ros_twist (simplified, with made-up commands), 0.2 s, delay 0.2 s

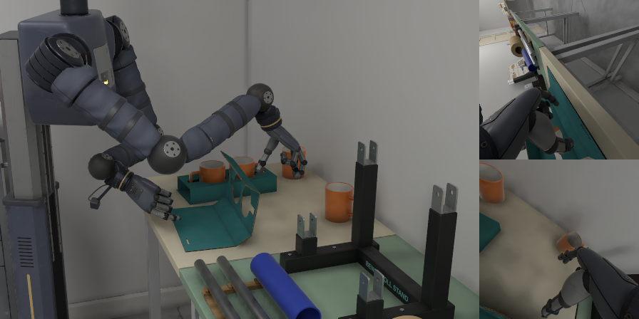R 583 18 996, -21 -8 -98, 92 33 -22, 96, tips 15 -9 124, 24 102 125, 6 102 125, -10 41 66, -21 39 60. L 294 -38 892, 70 52 -48, -51 84 16, 47, tips 15 -4 124, 15 -89 124, 6 -43 74, -10 -40 66, -22 -39 60. Base. Camera 645 -1746 1622, -9 94 -32, 100 10 0

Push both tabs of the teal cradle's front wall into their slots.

right_twist: {linear: {x: 0.000, y: 0.003, z: 0.000}, angular: {x: 0.00, y: 0.00, z: 0.00}}
right_gripper: {position: 0.096}
right_thumb: {thumb_x: 0.000, thumb_y: 0.000, thumb_z: 0.000}
right_index: {index_x: 0.000, index_y: 0.000, index_z: 0.000}
right_middle: {middle_x: 0.000, middle_y: 0.000, middle_z: 0.000}
right_ring: {ring_x: 0.000, ring_y: 0.000, ring_z: 0.000}
right_little: {little_x: 0.000, little_y: 0.000, little_z: 0.000}
left_twist: {linear: {x: 0.001, y: 0.000, z: -0.002}, angular: {x: 0.02, y: -0.04, z: 0.00}}
left_gripper: {position: 0.047}
left_thumb: {thumb_x: 0.000, thumb_y: 0.000, thumb_z: 0.000}
left_index: {index_x: 0.000, index_y: 0.000, index_z: 0.000}
left_middle: {middle_x: 0.000, middle_y: 0.000, middle_z: 0.000}
left_ring: {ring_x: 0.000, ring_y: 0.000, ring_z: 0.000}
left_little: {little_x: 0.000, little_y: 0.000, little_z: 0.000}
cmd_vel: {linear: {x: 0.000, y: 0.000}, angular: {z: 0.00}}
